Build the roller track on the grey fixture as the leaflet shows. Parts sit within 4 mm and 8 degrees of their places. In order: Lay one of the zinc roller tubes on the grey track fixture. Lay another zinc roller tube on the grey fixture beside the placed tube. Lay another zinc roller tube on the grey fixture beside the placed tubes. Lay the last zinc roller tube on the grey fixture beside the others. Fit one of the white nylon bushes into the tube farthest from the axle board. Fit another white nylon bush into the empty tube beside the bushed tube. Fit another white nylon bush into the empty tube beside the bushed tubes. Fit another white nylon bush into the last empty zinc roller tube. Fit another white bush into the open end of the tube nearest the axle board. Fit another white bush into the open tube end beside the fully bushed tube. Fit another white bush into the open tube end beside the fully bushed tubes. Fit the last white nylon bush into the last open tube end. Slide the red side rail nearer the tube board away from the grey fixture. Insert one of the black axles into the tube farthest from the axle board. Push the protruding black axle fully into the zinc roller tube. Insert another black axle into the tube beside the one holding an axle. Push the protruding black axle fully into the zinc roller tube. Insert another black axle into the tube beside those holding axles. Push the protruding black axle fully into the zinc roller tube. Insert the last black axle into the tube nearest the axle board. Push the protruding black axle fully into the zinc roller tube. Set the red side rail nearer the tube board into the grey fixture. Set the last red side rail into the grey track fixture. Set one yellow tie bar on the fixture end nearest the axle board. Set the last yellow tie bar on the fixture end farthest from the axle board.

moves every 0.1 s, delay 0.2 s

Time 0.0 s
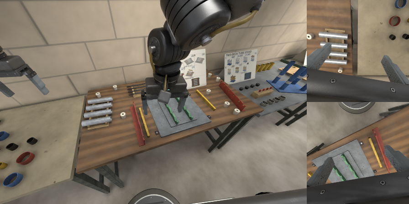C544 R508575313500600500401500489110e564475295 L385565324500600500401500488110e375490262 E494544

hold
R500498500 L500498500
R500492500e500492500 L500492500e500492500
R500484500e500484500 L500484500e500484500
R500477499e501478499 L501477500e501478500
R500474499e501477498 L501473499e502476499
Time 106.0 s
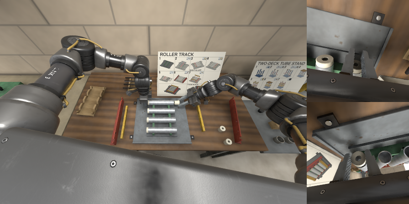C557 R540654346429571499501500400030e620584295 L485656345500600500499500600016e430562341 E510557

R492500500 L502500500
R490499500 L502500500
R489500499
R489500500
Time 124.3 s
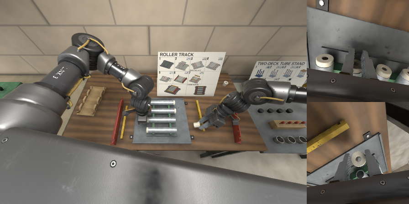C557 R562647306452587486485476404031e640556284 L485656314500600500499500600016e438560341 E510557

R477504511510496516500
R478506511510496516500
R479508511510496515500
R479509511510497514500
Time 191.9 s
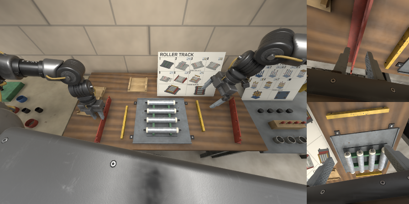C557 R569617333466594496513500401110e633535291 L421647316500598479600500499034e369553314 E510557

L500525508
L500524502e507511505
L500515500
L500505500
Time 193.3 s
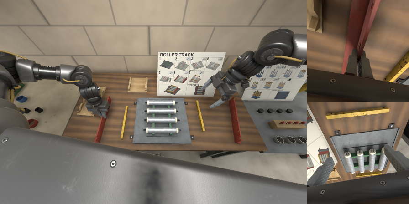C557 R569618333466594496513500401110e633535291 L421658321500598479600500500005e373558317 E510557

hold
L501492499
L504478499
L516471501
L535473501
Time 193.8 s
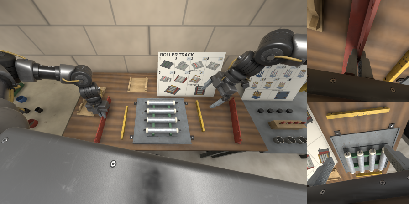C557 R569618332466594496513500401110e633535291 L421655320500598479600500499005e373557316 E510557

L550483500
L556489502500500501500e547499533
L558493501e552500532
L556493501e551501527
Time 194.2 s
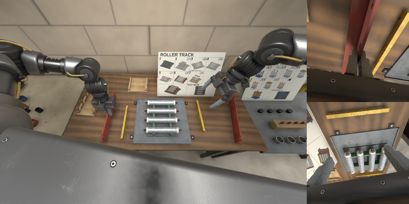C557 R569618333466594496513500401110e633535291 L438649321500598479600500500005e385555326 E510557

L555494500e551501523
L555494499500500499500e552497520
L553495500e555490518
Re500500500 L550496500500500500500e552490513
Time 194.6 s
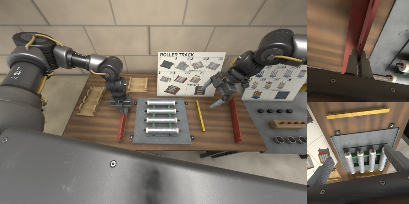C557 R569618332466594496513500401110e633535291 L462647321500598479600500501005e407555337 E510557

L540500501e543498509
L526506500e527506504
L515511500e518509502
L509514499e513510501
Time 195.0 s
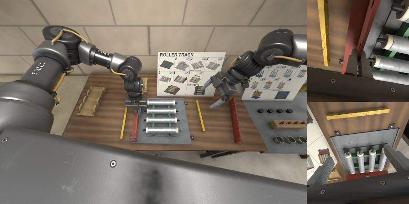C557 R569618332466594496513500401110e632535291 L478649322500598479600500501005e423555341 E510557

L505509499
L503503499
hold
hold
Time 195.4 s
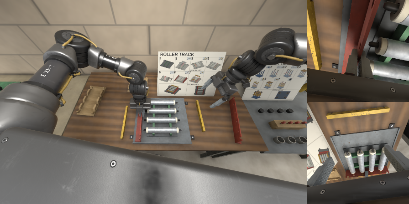C557 R569617332466594496513500401110e633535291 L481653322500598479600500501005e427558341 E510557

L500497500
hold
L500498501502499500500
L500500501503499500500
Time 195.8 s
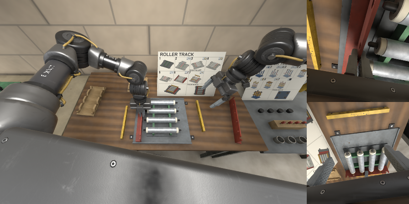C557 R569617332466594496513500401110e633535291 L481653322500598479600500501005e428558341 E510557

L500500499
L500500497
L499500497499500500500
L500501499498500500500
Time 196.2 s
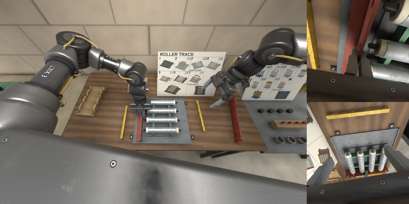C557 R569617332466594496513500401110e633535291 L481654322501598482600500501005e427559341 E510557

L501501500
L502500501498500500500
hold
hold
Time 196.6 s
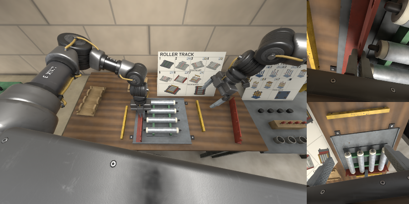C557 R569617332466594496513500401110e633535291 L482656322501598479600500501005e428560341 E510557

hold
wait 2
L504498499
L507498499
L511498499500500500500
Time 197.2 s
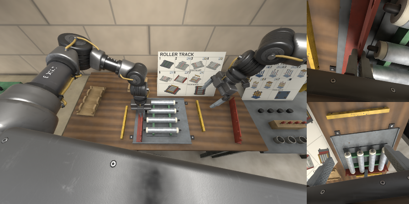C557 R569617332466594496513500401110e633535291 L482656322500598479600500501005e428560341 E510557

L511498500
L512498500
L511498500
L510498499
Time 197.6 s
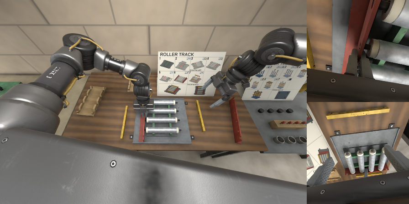C557 R569617332466594496513500401110e633535291 L486656322500598479600500501005e432560341 E510557

L507498499
L505498500
hold
hold
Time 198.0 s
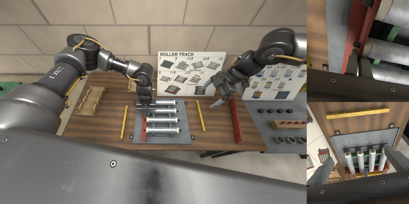C557 R569617333466594496513500401110e633535291 L489656322500598479600501501005e435561341 E510557

hold
L503498500
L501501499500499499515
hold
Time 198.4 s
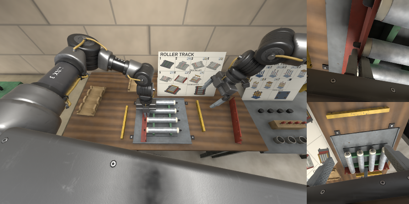C557 R569617333466594496513500401110e633535291 L489656322500598479600501501005e435560341 E510557

hold
L500501500
R501500499500499500460 L499498500
R510504496501494499460 L498485500
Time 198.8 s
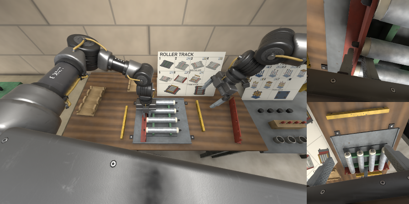C557 R569617333466594496513500401110e632535291 L489656322500598479600500502020e434561341 E510557

R520508493502488497460 L497471501501499500540
R528511490503484497460 L493468506501493500540
R530512488503483497460e509497490 L487472510501486499540
R530513488503482497463 L482479513500482499540
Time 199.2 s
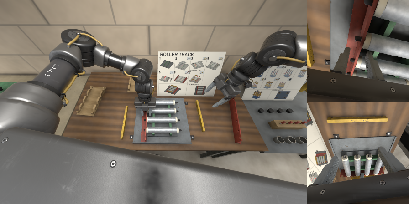C557 R576620330469595493527502404071e635535289 L487647323502598480600500506048e431555342 E510557

R529512490503482496500 L480483514500481499540
R530512490503482496500 L480485515500480499533
R531512489502481497500 L481484515500480498500
R531512488501481497500 L482484515499480498500e467488492
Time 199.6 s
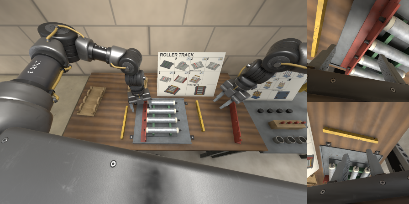C557 R589626326476597490551504414034e638536285 L480640329508598482595498533106e417550340 E510557

R531512488501482497500 L481484515499480498500e467488491
R531512489502482497500 L481484515499480498500
R530513489501481498500 L480485514498480498500
R530512489500481498500 L481483515498480498500
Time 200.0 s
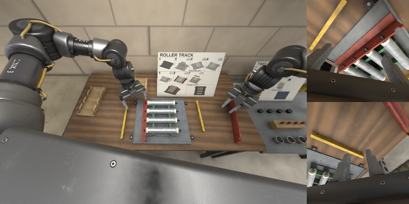C557 R602632321482598487572504431034e641536282 L472633335516597484581496558110e403547336 E510557

R531513489500481498500 L481484515497481498500
R531512489500481498500e506509493 L481484514497481498500
R531512489500481498500e505507493 L481484515497480498500
R528512489499483499500e504505495 L482484514497481497500
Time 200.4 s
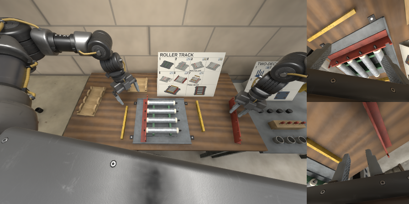C557 R615637317489598483589502454034e643539279 L464627341524596487561496579110e391544330 E510557

R525512491499485499500 L482484514496482497500
R518514494499489499500 L482485514496483497500
R510516496500493499500 L485488512496485498500
R504510499 L491492508498490499500
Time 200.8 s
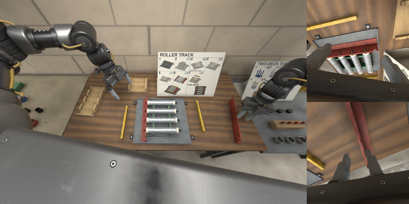C557 R625642313494598480596500473034e644541278 L456620347531595489538498592110e382543325 E510557

hold
R500500500 L500500499500500500500
hold
hold
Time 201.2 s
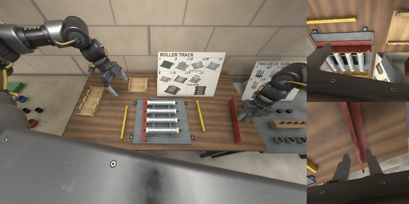C557 R626645313495598480597500476034e644542278 L453618348533594490530500596110e380542323 E510557

R502505512
R504511524
R503518525500499500500e486520520
R502523518e490525514
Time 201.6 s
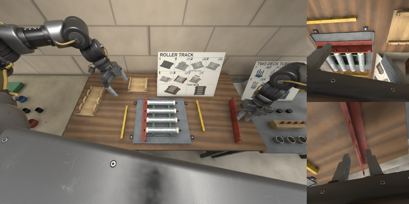C557 R627647318495598480597500476034e641544283 L453618348533594490530500595110e380542323 E510557

R501527509
R501524502
R501516499
hold
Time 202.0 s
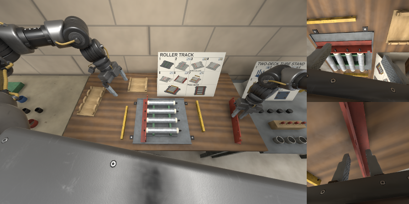C557 R627657322495598480597500477034e637553287 L453618348533594490530500595110e380542323 E510557

hold
R499500500500500500466
hold
hold
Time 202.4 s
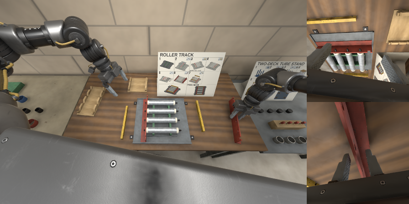C557 R627658322495598480597500477034e637554287 L453618348533594490530500595110e380542323 E510557

hold
hold
hold
R500497500
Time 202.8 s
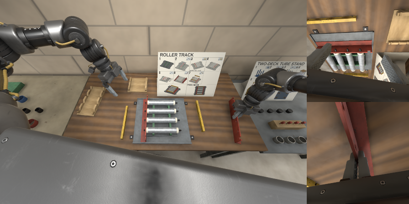C557 R627659322495598480597500477005e637554287 L453618348533594490530500595110e380542323 E510557

R497485500
R492472500
R474471501500498500500
R455478501500496500500
R443486502500495500500
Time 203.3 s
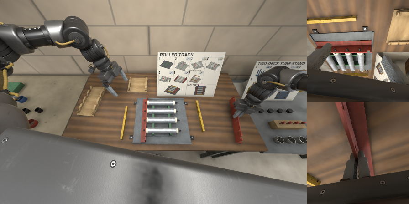C557 R625653322495598480597500477005e638550286 L453618348532594490530500595110e379542322 E510557

R442491502500495500500
R444495501499495500500e479498523
R443495501500495500500e475499525 Le501501500
R444494500500495500500
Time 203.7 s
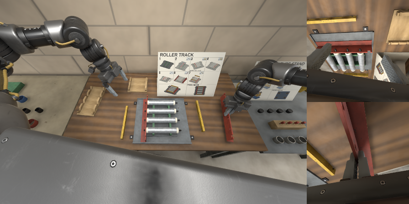C557 R603649322497598480599500483005e632549293 L453618348533594490530500595110e380542323 E510557

R443494500500495500500
R443495500499495500500
R443494501500495500500e462501526 Le500500499
R444494501500495500500e461497526
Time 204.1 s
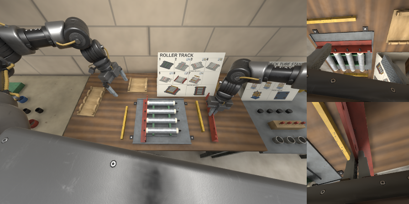C557 R579648323498598480600500490005e619551304 L453619348533594490530500595110e380543323 E510557

R443494501500494500500
R447496501500495500500
R452499500500496500500
R466504500500497500500
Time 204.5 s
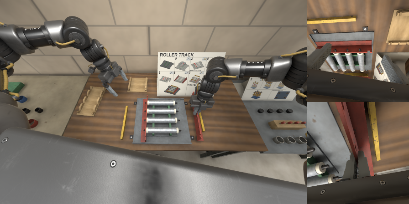C557 R556647323500598479600500498005e602551313 L453618348533594490530500595110e380543323 E510557

R478509500
R489512500
R492513500
R495507499
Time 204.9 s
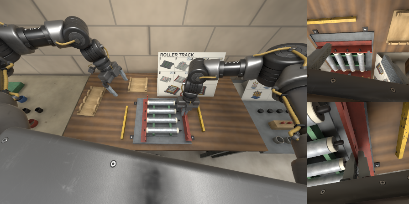C557 R543650323500598480600500501005e593555316 L454618348533594490530500595110e380543323 E510557

hold
hold
R500497499
hold
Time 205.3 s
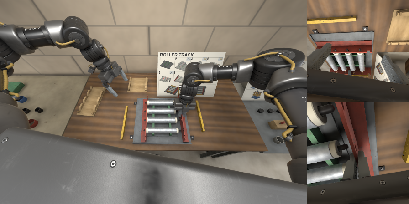C557 R541654323500598480600500501005e591557317 L453618348533594490530500595110e380543323 E510557

hold
R500498501501500500500
R500500501503500500500
R500500498
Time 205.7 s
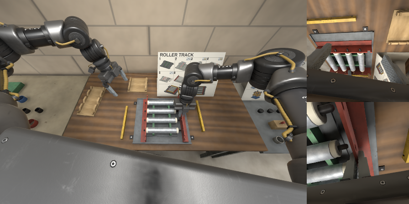C557 R541654323500598480600500501005e591557317 L453618348533594490530500595110e380543323 E510557

R500500496
R500500497498500500500
R500501499497500500500
R499501501
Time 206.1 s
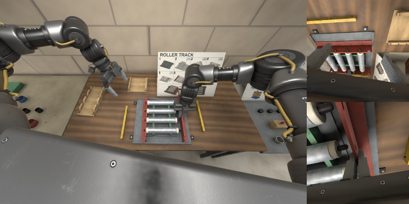C557 R541655322500598481600500501005e591558316 L453618348533594490530500595110e380543323 E510557

R498500501
hold
hold
hold
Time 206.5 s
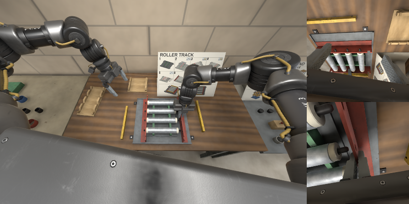C557 R541657322500598479600500501005e590559317 L453618348533594490530500595110e380543323 E510557

R497498500
R493498500
R489498500
R488498500
R488498500
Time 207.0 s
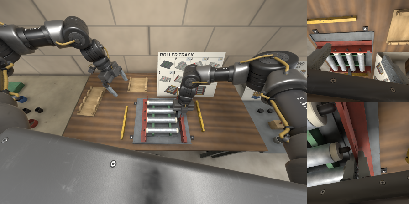C557 R539657322500598480600500501005e588560317 L453618348533594490530500595110e380543323 E510557

R490498500
R491498500
R494498499
R495498499
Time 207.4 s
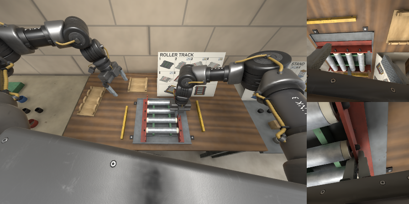C557 R535657322500598480600500501005e585560318 L453618348533594490530500595110e380543323 E510557

hold
hold
R497498499
R498501499500500502515
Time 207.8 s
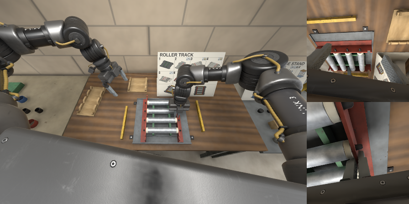C557 R535657322501598480600499501005e583560318 L453618348533594490530500595110e379543323 E510557

hold
hold
R501500500
R501498500
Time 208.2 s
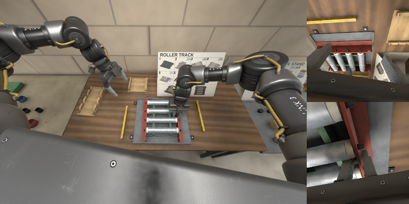C557 R534657323500598480600500501020e585560318 L454618348533594490530500595110e380543323 E510557

R501489500
R500480499e503484501
R500476499e501475502
R503477499500501500516e502472502
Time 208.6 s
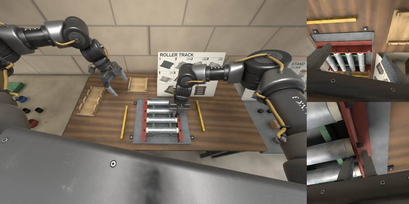C557 R534653322500598480600501501020e586557318 L453618348533594490530500595110e380543323 E510557

R517480500499501500500e514475497
R533483500498501500500 Le501499500
R547488500
R554490501498501500500
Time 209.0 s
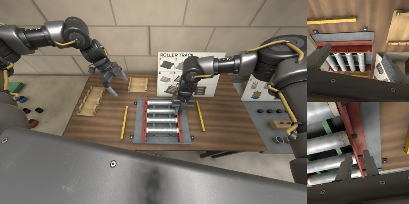C557 R541644322500598479600500500036e592547317 L454618348533594490530500595110e380542323 E510557

R557498499497501500500
R554503499
R549513500498500499500
R541520500498500499500
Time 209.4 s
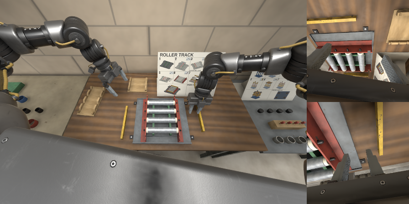C557 R563643323499597476600501499036e608544310 L453618348533594490530500595110e380542323 E510557

R526522500
R513519500
R503512499
hold
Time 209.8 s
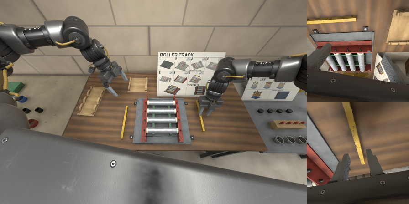C557 R575651323499597474600500499036e614549307 L453618348533594490530500595110e380542323 E510557

R499500500
hold
hold
R500505507
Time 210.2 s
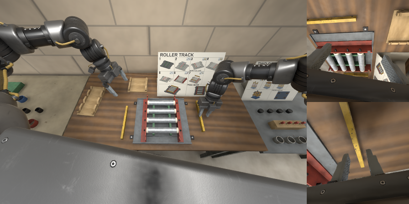C557 R576652323500597475600500499036e614550307 L454618348533594490530500595110e380542323 E510557

R499511514
R498517513
R499519508
R500520503
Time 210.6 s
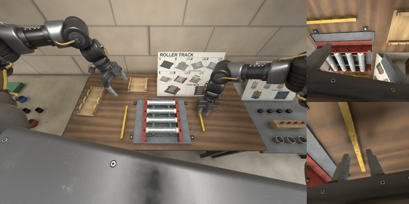C557 R575656327500597474600500499036e610553309 L453618348533594490530500595110e380542323 E510557

R501518501
R500511499
R500504500
hold
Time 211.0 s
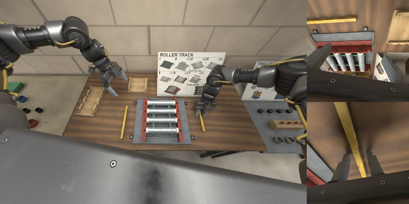C557 R575663328500597474600500499036e608558310 L453618348533594490530500595110e380542323 E510557

R500500500500500500464
hold
hold
hold
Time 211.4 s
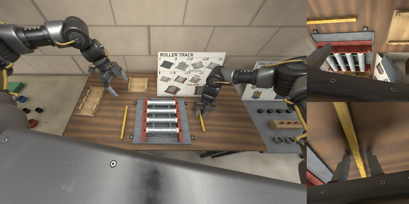C557 R575663328500597474600500499027e608558310 L453618348533594490530500595110e380542323 E510557

hold
hold
R500497500
R499484500
R496468502501502500500
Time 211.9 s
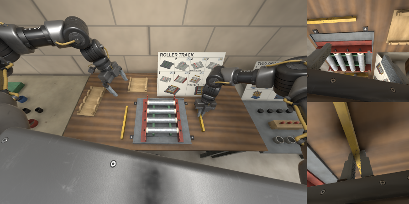C557 R575663328500597474600500499012e608558310 L453618348533594490530500595110e380542323 E510557

R487458506502509499500e503472501
R478457509503515499500e499473501
R473463512504518499500
R472470513504518499500
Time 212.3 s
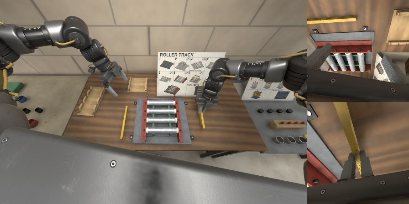C557 R570649330498597477599499487012e609549310 L453618348533594490530500595110e380542323 E510557

R471477513504519500500
R472482513504519500500
R472485513503520501500
R472488513503519501500
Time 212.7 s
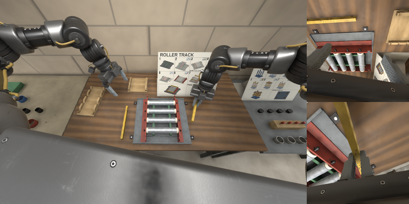C557 R559639335493599485592500460012e606545311 L453618348533594490530500595110e380542323 E510557

R471491512503519501500
R471494512503519501500
R471496513503520502500
R472498513503520502500
